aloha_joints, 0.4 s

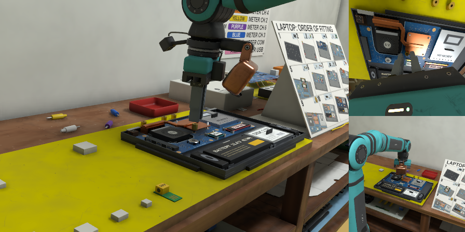R joints 11 -5 115 0 70 163, 578 -101 869, 0 0 -100, 10 -99 0, 19. Camera 317 675 1086, 36 -90 -27, -91 -39 10
[0.192, -0.088, 2.001, -0.002, 1.224, 2.847, 0.17]

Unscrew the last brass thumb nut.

[0.193, -0.081, 2.018, -0.001, 1.201, 2.843, 0.17]
